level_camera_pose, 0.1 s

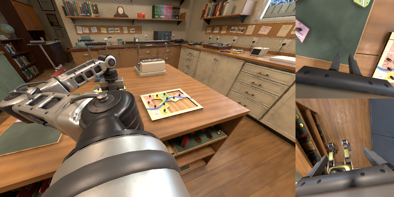R 300 72 -152, 0 100 0, 31 0 -95, 110. L -180 324 460, 1 100 0, 98 -1 20, 24. Base. Head 72 35. Camera 404, 0 57 82, 100 0 0
R575518212500600500531500405110 L455581365501600500598499520024 B500500500 E500500

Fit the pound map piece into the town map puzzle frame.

L444582371500600500594500534024
